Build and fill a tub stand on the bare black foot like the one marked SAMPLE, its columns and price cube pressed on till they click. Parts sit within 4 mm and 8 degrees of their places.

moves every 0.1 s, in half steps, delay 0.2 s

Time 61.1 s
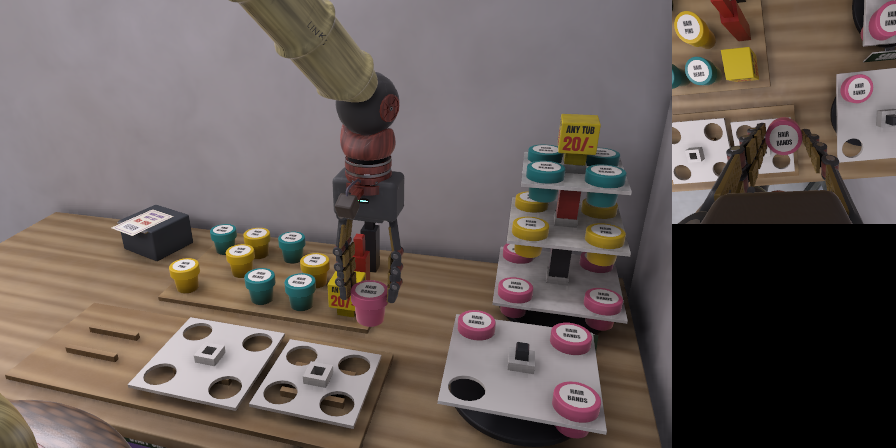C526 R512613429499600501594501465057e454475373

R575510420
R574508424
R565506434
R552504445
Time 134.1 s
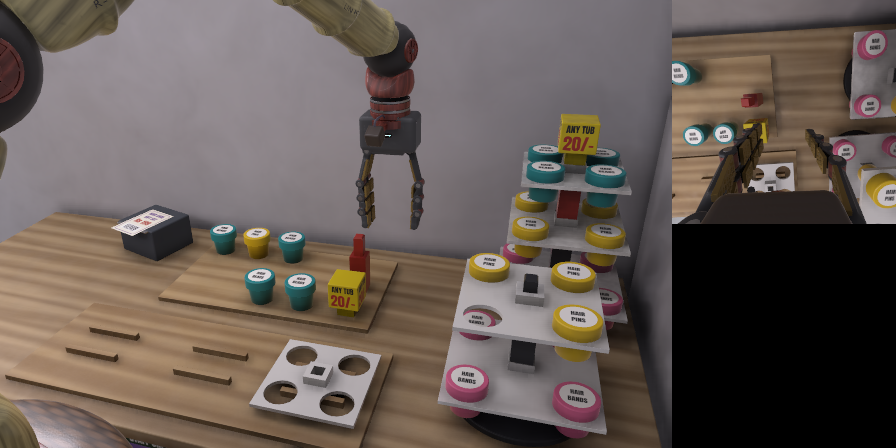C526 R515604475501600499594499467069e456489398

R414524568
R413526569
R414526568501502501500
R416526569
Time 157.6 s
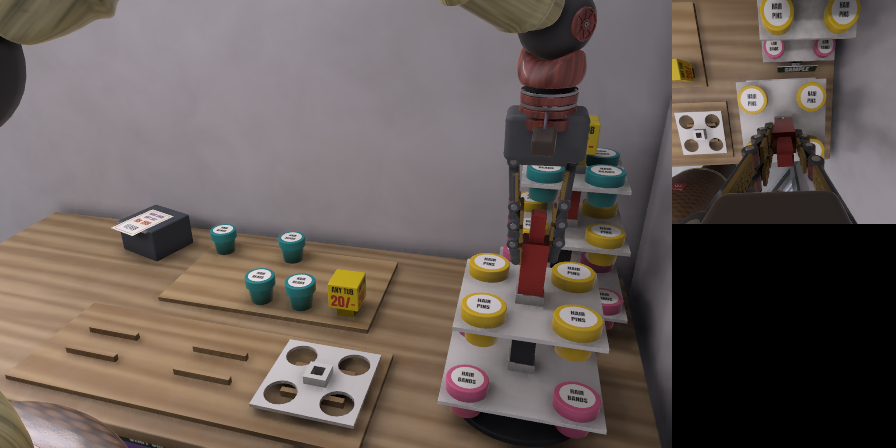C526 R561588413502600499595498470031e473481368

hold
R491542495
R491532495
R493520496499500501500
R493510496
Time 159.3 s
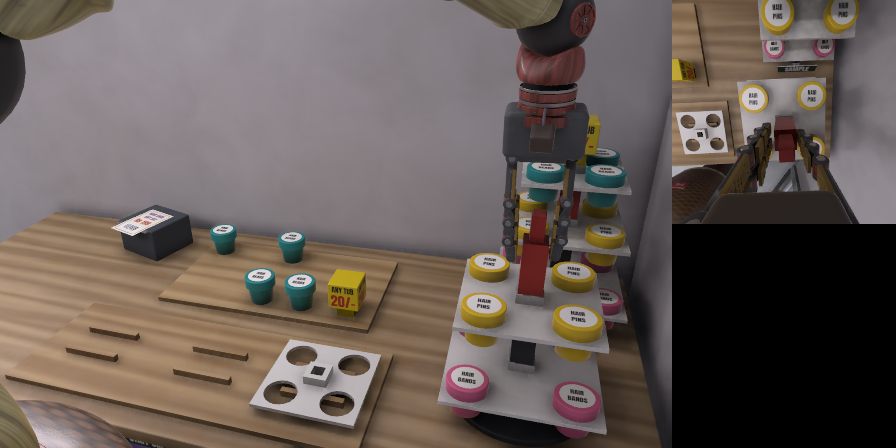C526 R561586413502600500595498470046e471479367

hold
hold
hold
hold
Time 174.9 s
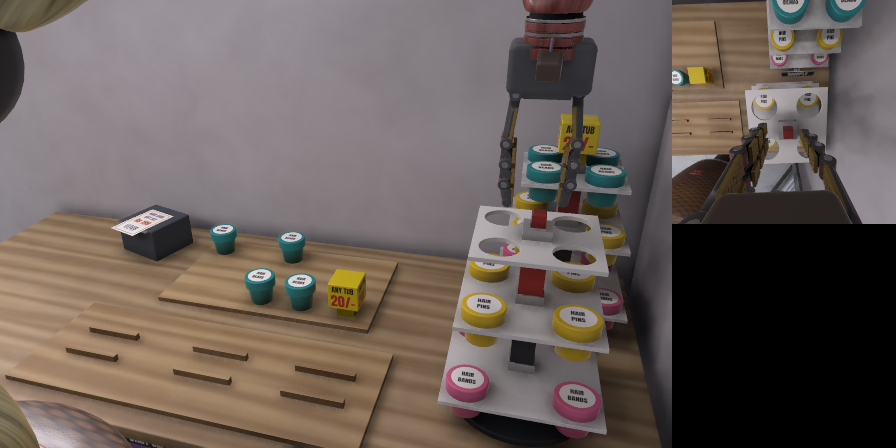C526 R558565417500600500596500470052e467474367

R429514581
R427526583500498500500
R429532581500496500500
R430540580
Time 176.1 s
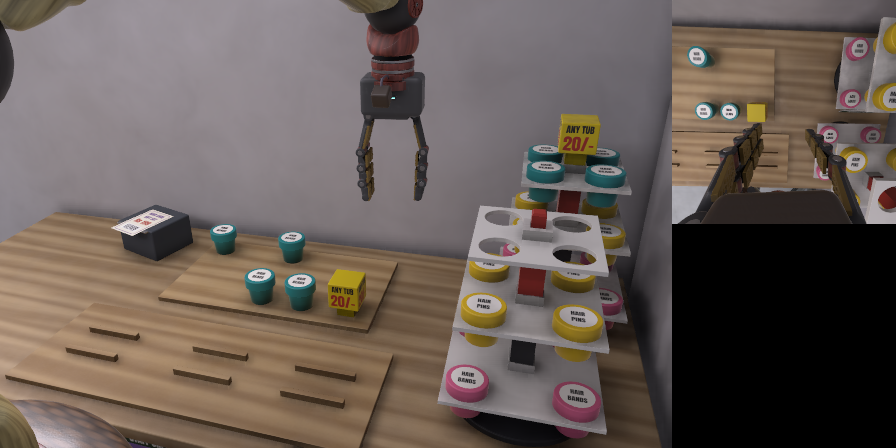C526 R516589467500600499597500477068e454480390

R433548574501496499500
R434550576500496500500
R434550576501496501500
R437550575501496501500
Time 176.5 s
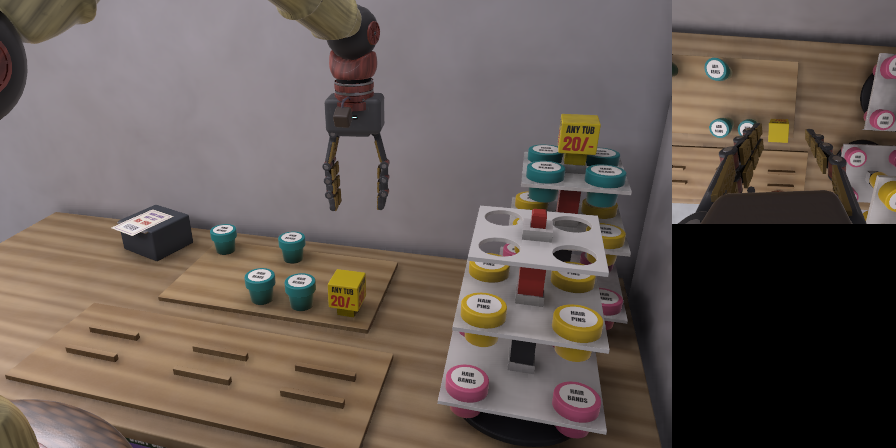C526 R502600484501600499598499480068e450487401

R437548575503496500500
R436550574
R436550574503498500500
R436550574
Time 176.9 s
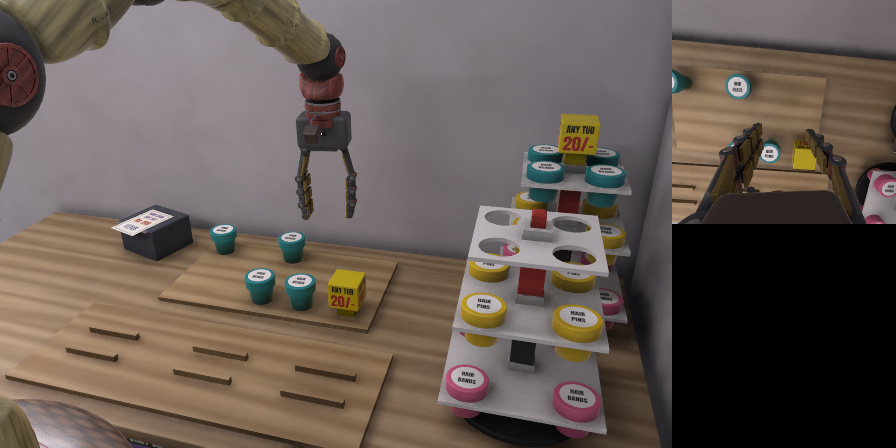C526 R488611500500600499598500482068e446496413

R437548573501496501500
R445542564
R455534554503498500500
R469524536
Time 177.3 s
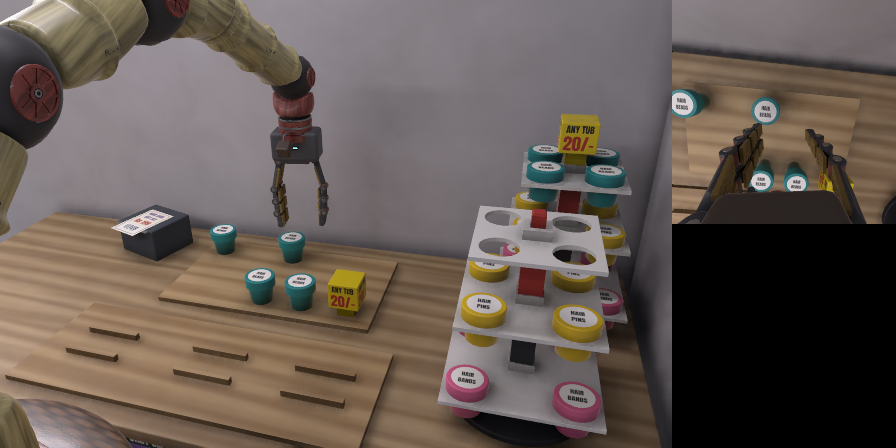C526 R475622515500600499599500484068e441509424

R481512520
R493502507
hold
hold
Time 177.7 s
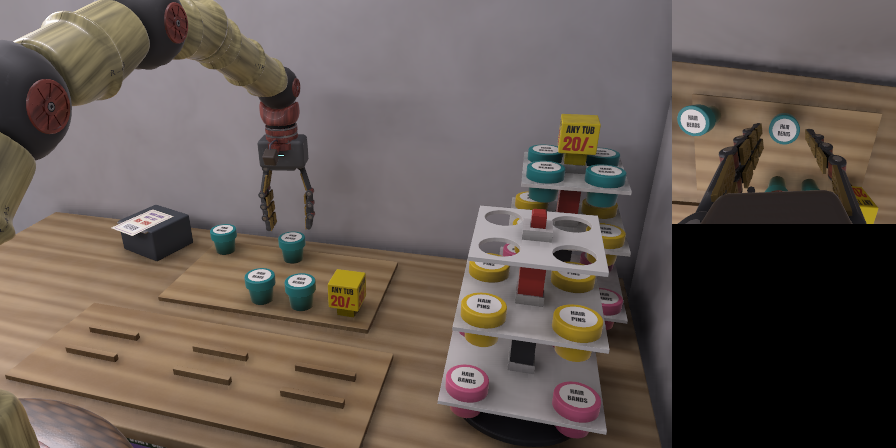C526 R470626521500600500599499484068e439514428

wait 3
R503496497
R505496494
R505496494
hold
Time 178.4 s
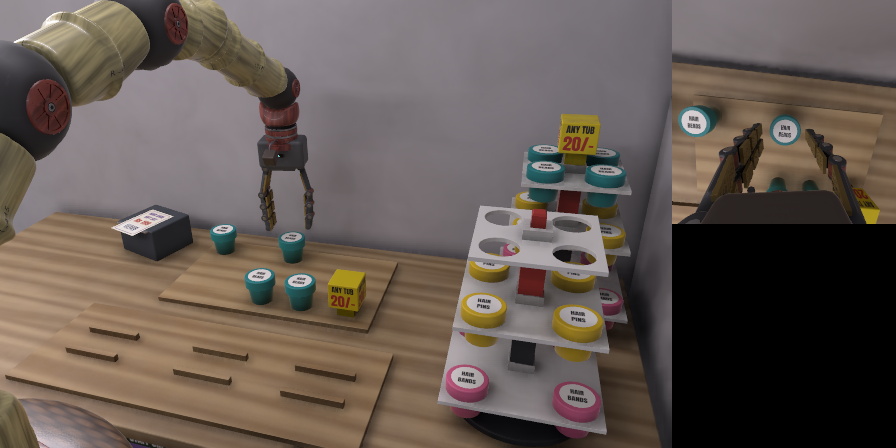C526 R470626521500600500599500484068e439514428

hold
hold
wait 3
R500508497
R500520497
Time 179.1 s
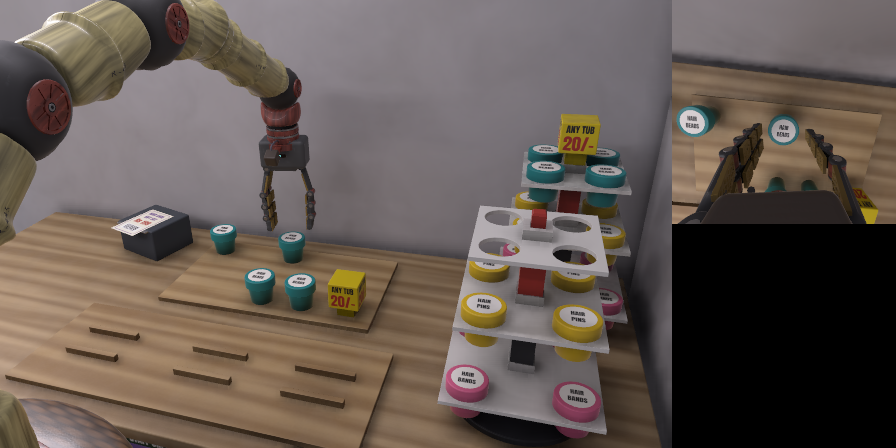C526 R470626521500600500599500484068e439514428

R500528497
R500526497
R501520496
R501512496500500500486
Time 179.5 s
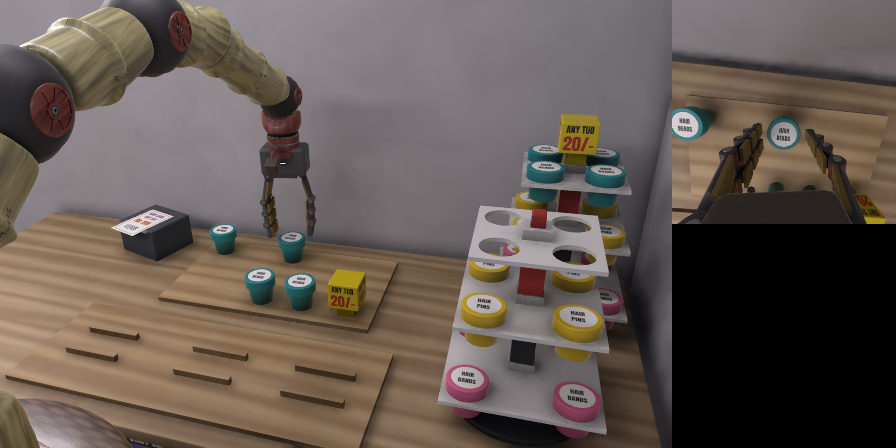C526 R470632521500600500599500484068e440517429

R501504496
R500502497
hold
hold
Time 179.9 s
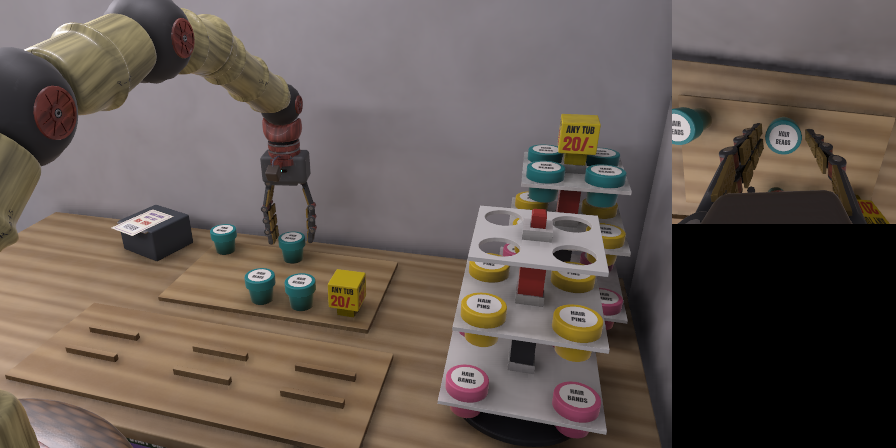C526 R470634521500600500599500484064e440518430

hold
hold
R501496496501500501496
hold
hold
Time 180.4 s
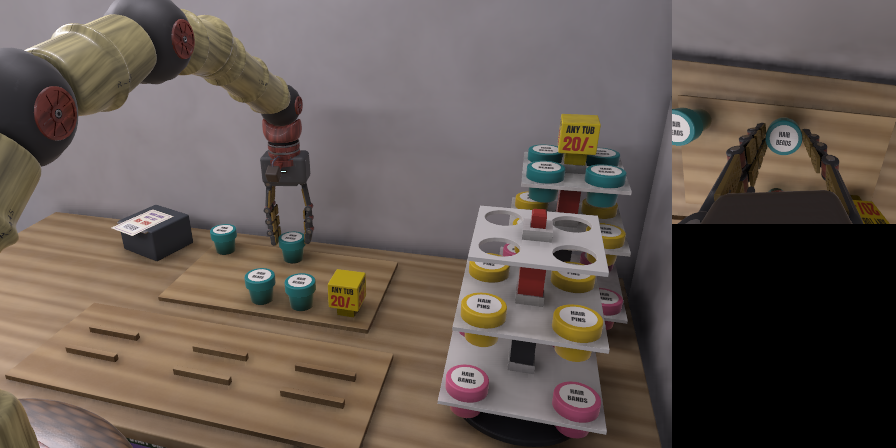C526 R470634521500600500599500484057e440518430

hold
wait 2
R500480497
R501458496
R509428484
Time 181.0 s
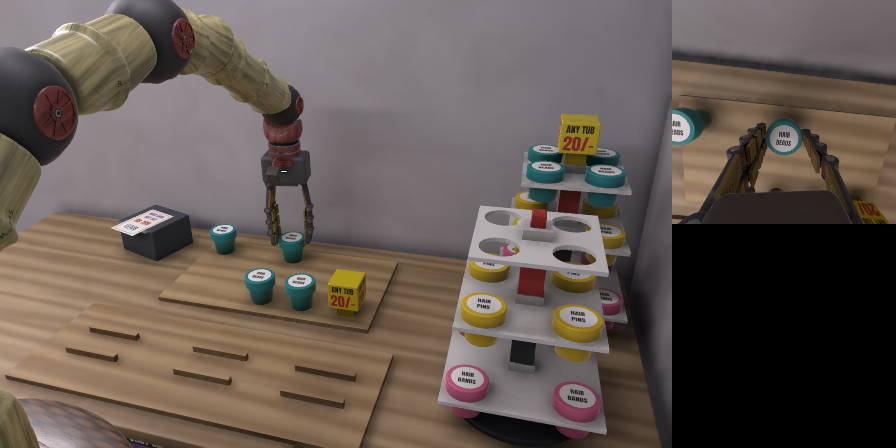C526 R470634521500600500599500484056e440518429

R520410470
R533406454500500500500
R545414441
R553424432
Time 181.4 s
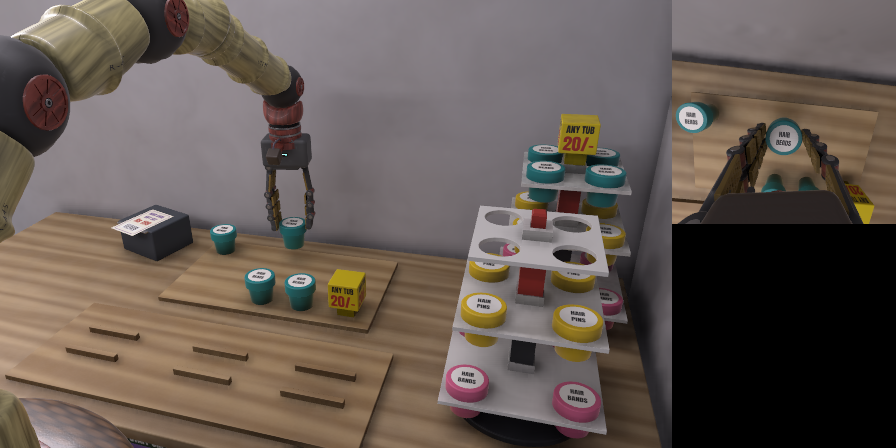C526 R473620518500600501599500484056e441506423

R557432428
R559438423
R561442420
R563444419
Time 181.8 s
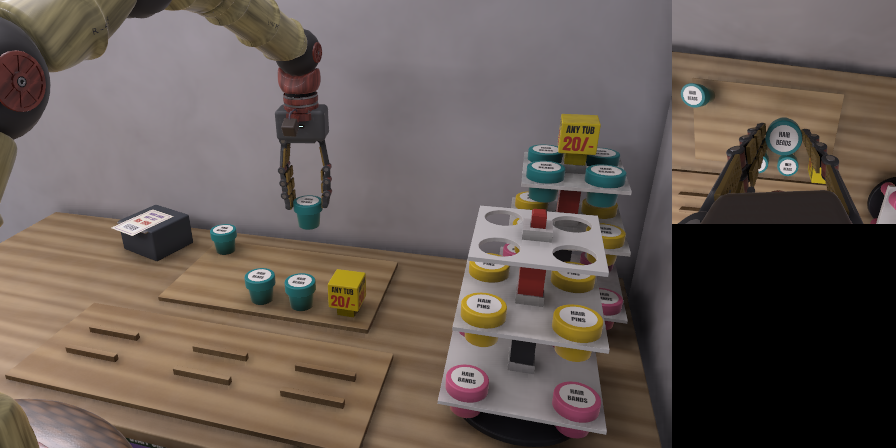C526 R484605504500600501599500484056e444493412

R564446417
R564448417
R561448418
R561448418
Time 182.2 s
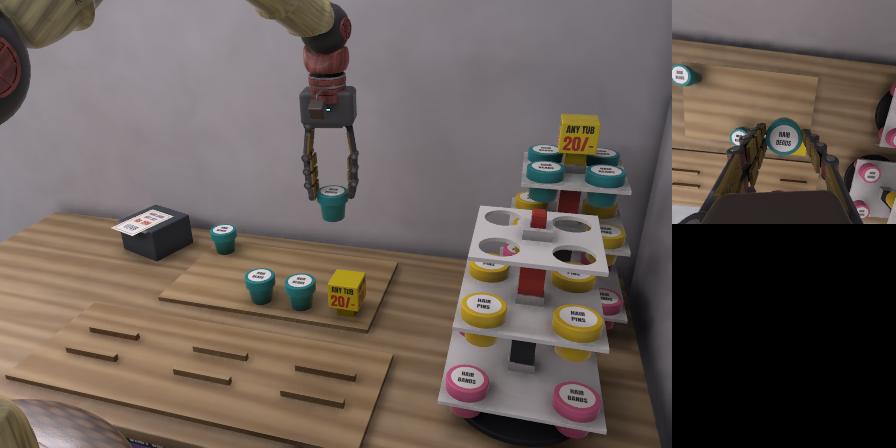C526 R497593488500600501599500484056e448484400

R563446419
R563448419
R563450419
R563450419499498499500
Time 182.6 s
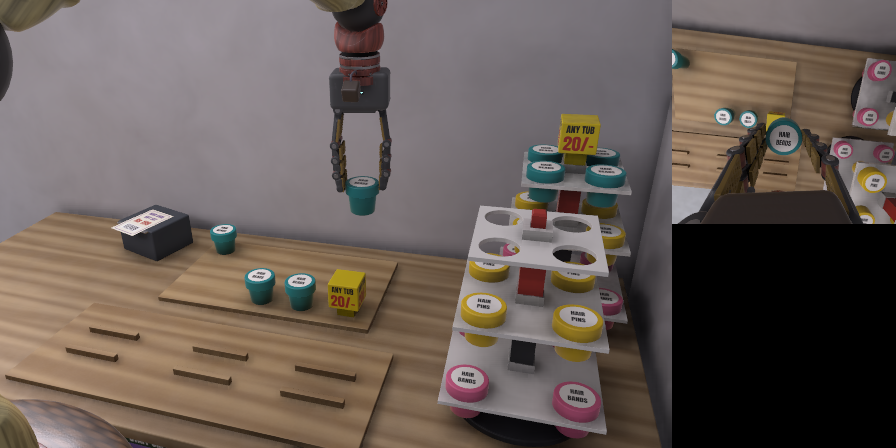C526 R511583471500600501599501484056e451477389

R563450419
R561450418
R561452418
R561454418
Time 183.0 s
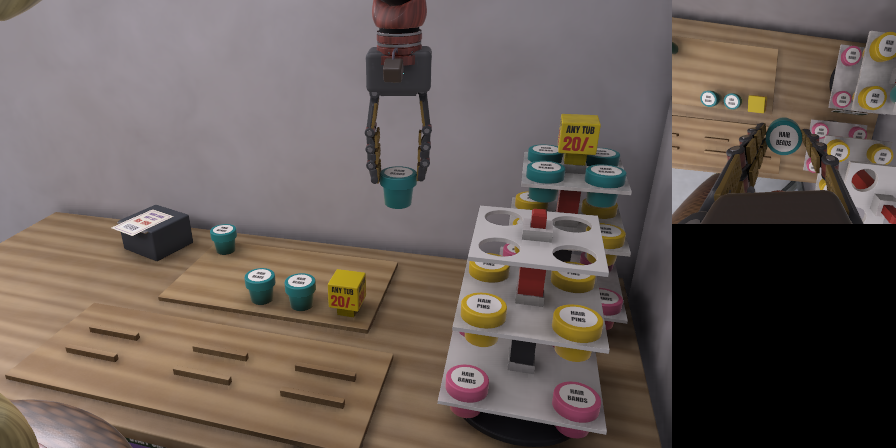C526 R524573454500600501599500485056e454473379

R561456418
R561458418
R564458417
R563462416
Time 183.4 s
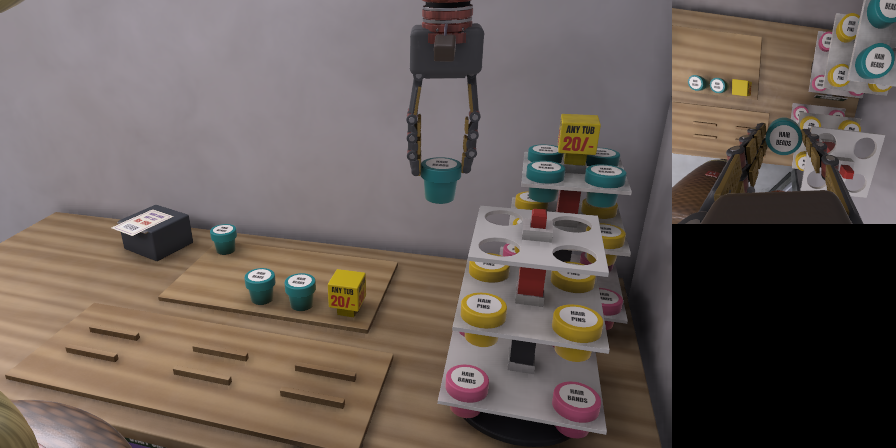C526 R538564437500600501599500485056e457471371

R564466415
R564472415
R564476415
R563490416
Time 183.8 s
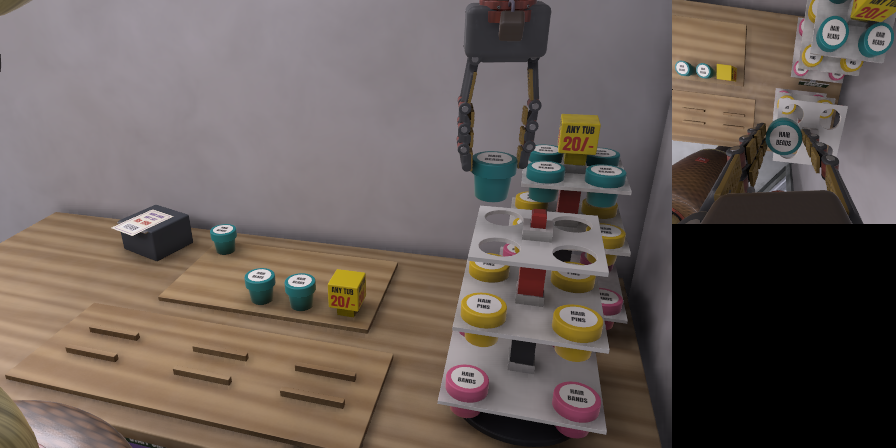C526 R553557420500600501599501485056e463471365

R557506422
R543526439
R527538460
R512538478
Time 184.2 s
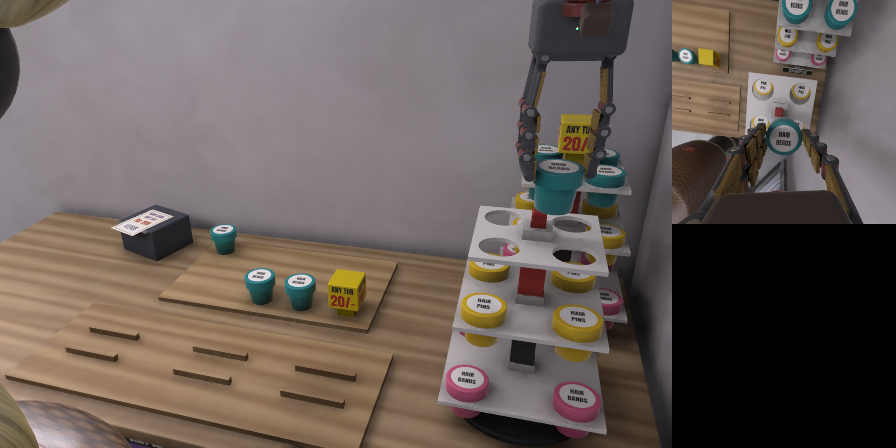C526 R566557403499600501599501485056e470474360

R501526493499500499500
R496512499
R497500500
hold
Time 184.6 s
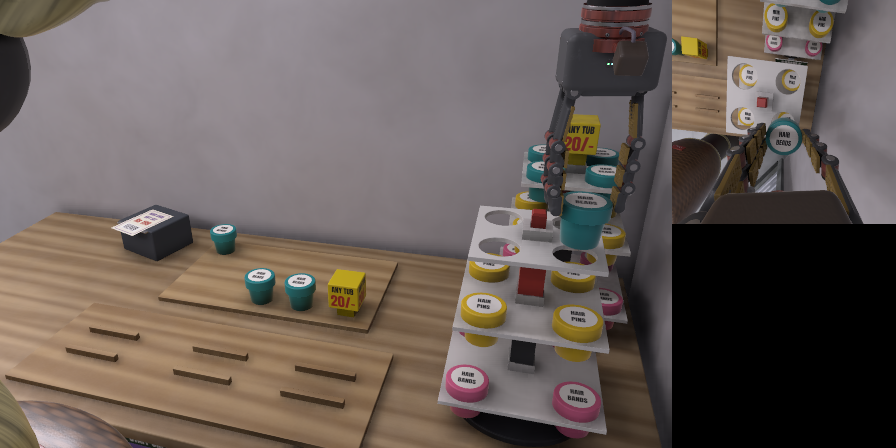C526 R569565399500600500599500485056e472475360

hold
hold
hold
R494496500
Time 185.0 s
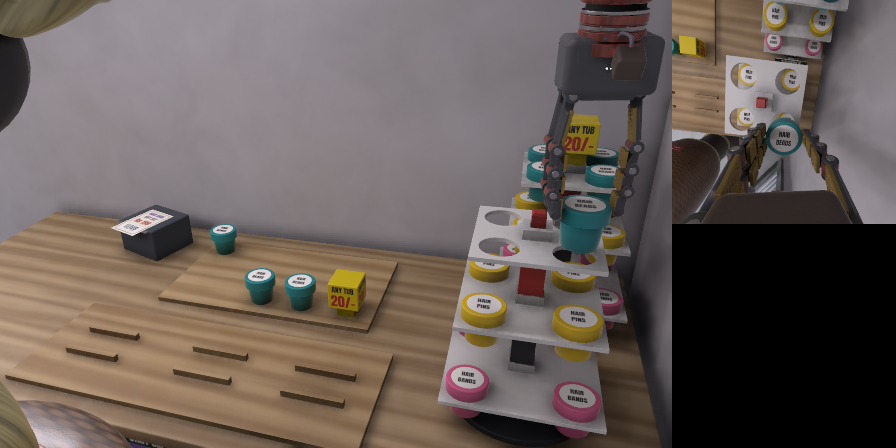C526 R569565399500600500599500485056e472476360

R493496502
R493496502
hold
hold
hold
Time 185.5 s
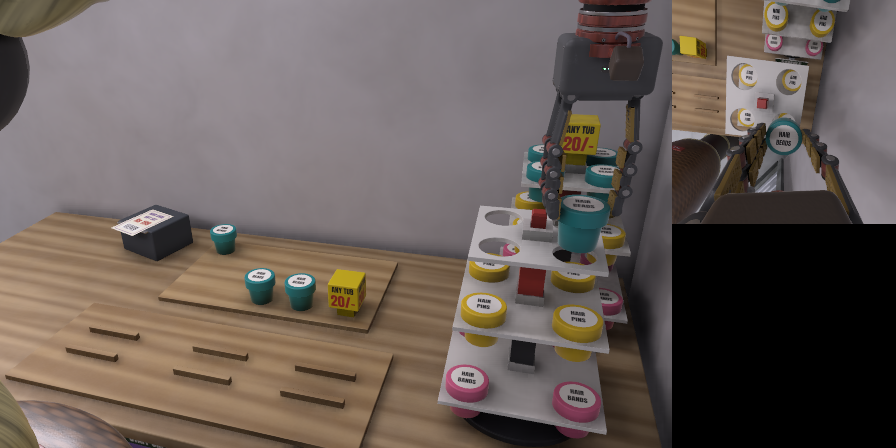C526 R569565400500600500599500485056e472475360

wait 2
R496508499
R496520499
R497530500
R497530500
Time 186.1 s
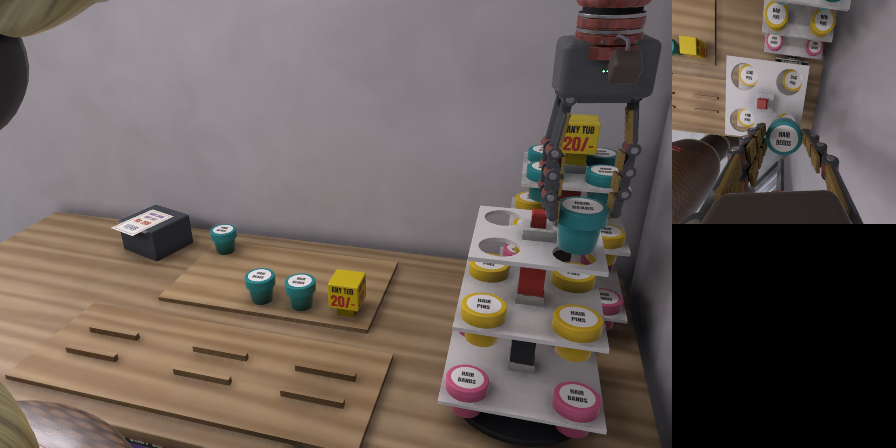C526 R569567400500600500599500485056e472476360

R496532499
R496530499
R499522499
R497514500500500500512
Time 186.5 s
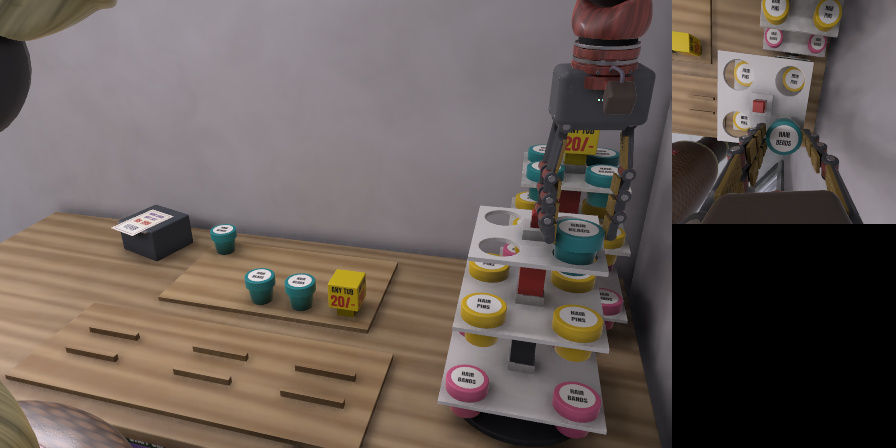C526 R569575400500600500599500485056e474477361

R496506499
R496500499
hold
hold
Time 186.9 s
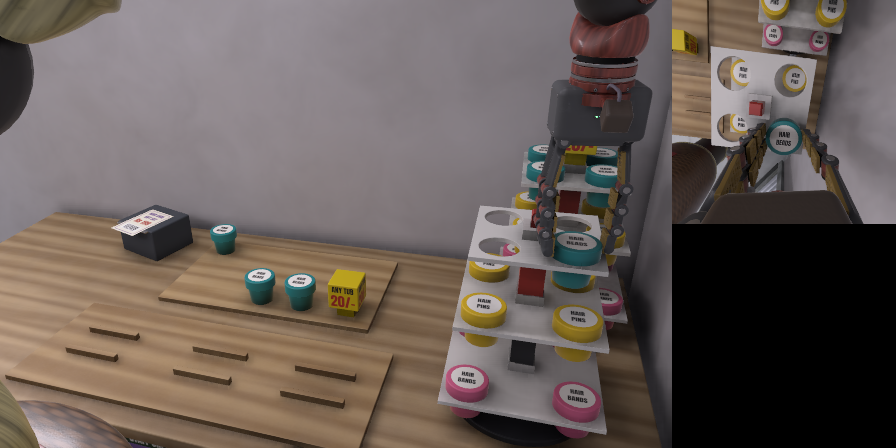C526 R569577400500600500599500485056e474478361

hold
hold
hold
hold
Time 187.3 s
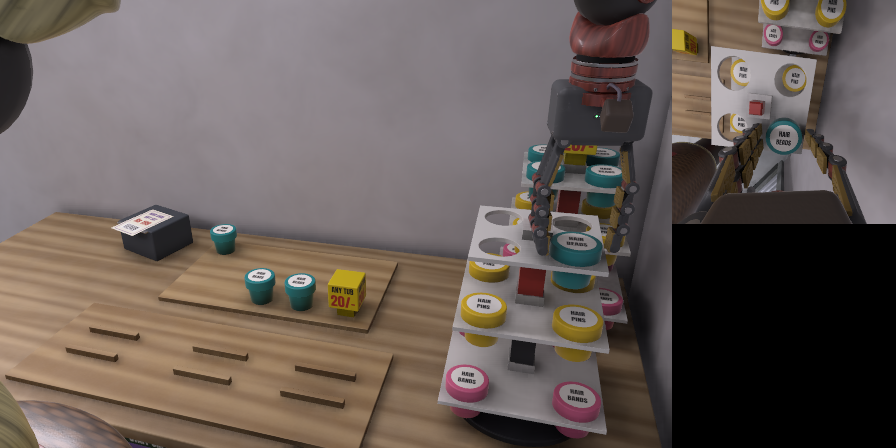C526 R569577400500600500599500485069e474478361

hold
R496478499
R494460500
R489442506
R478438515
R459446538
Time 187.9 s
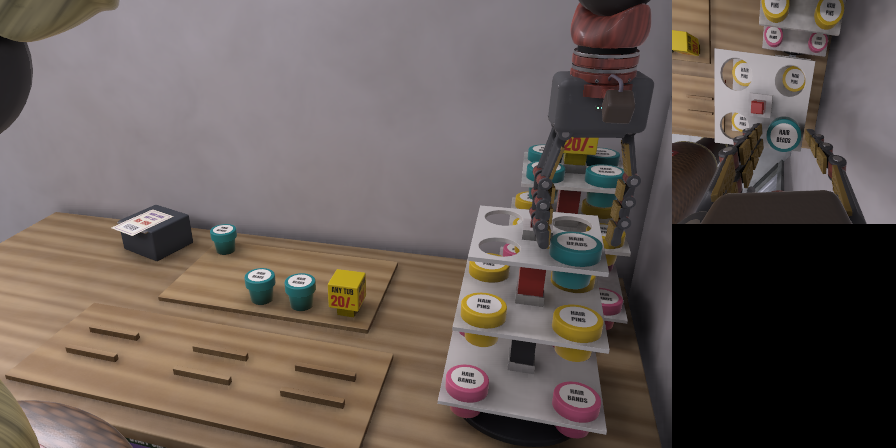C526 R568572400500600500599500485069e472476361

R438466557500502500500
R424488572
R420504576500502500500
R419514577500502500500
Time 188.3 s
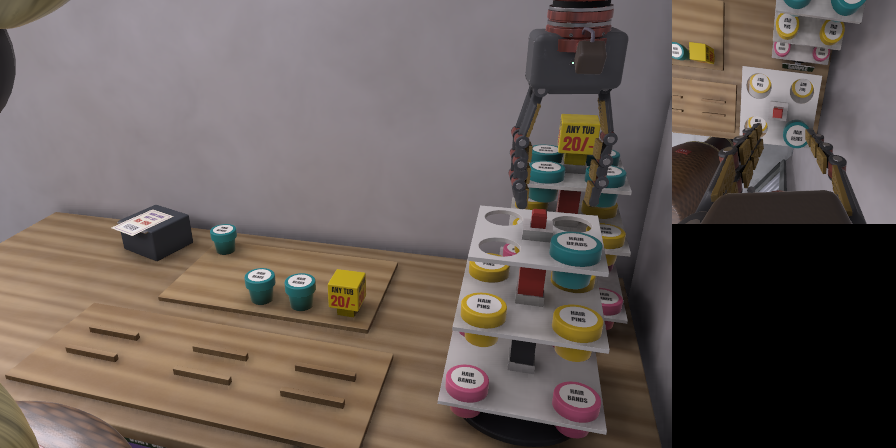C526 R559564409500600500599500484069e464472363

R419520575
R419524575501502501500
R419528575501504501500
R422528574
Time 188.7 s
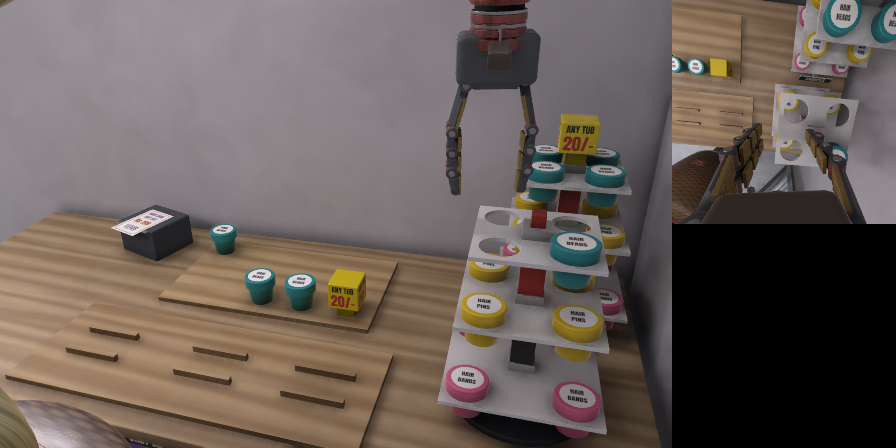C526 R542568425501600499599499483069e457470368

R422530574501502501500
R420534573501502501500
R422534574501504501500
R422534574
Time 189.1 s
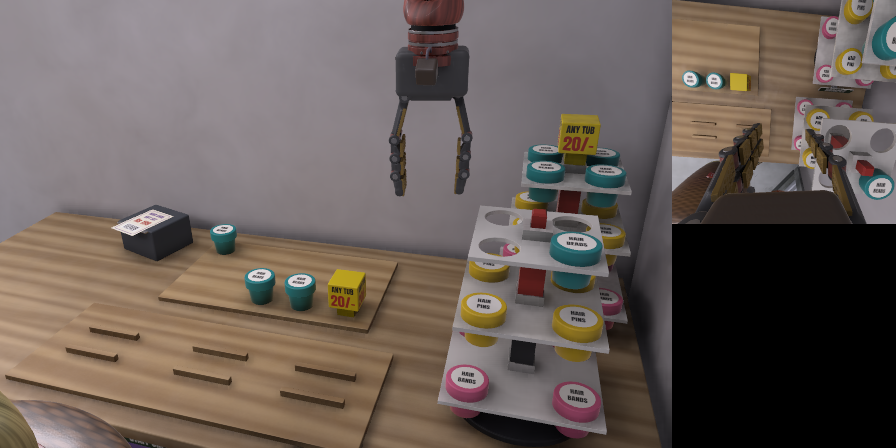C526 R526574441500600500598500481069e451470375

R423536573501502501500
R421538572501502501500
R424538572503504500500
R426536573
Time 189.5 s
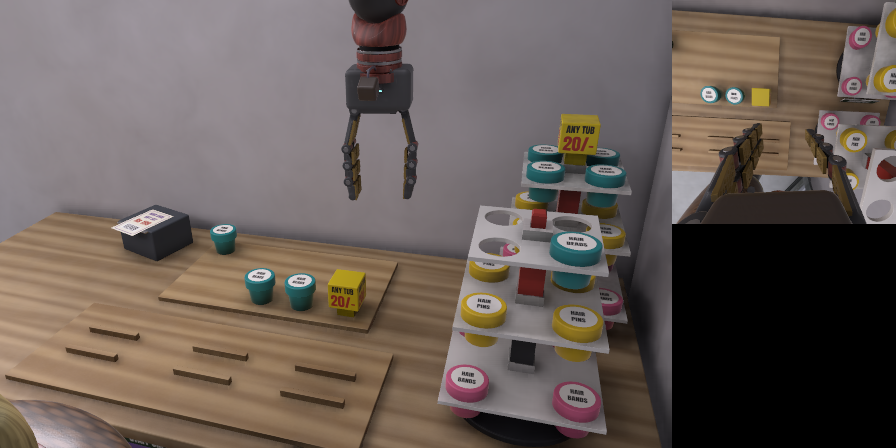C526 R510583457500600499598500479069e447473383

R424538572501504501500
R423538573
R424540572501502501500
R424540572503502500500
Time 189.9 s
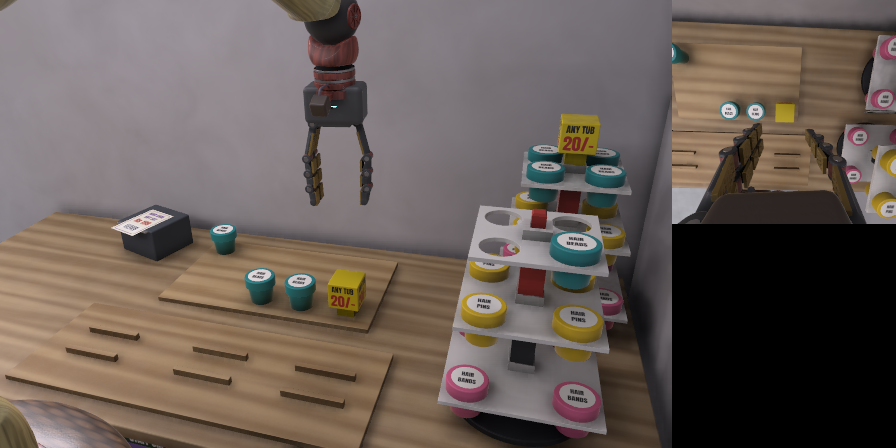C526 R494591473500600499597500476069e443477392

R427538571503504500500
R426536570
R426538570501502501500
R427538571501504501500
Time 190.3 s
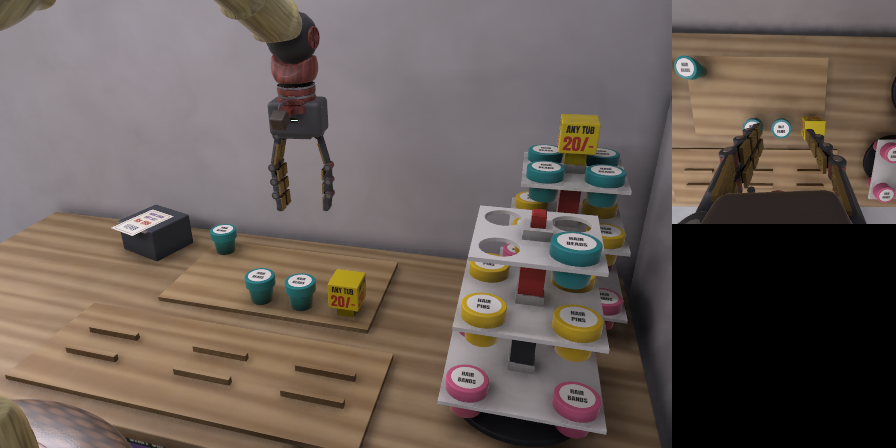C526 R478600488501600500597499474069e438483403

R427538571
R427538571
R427538571503502500500
R427536571
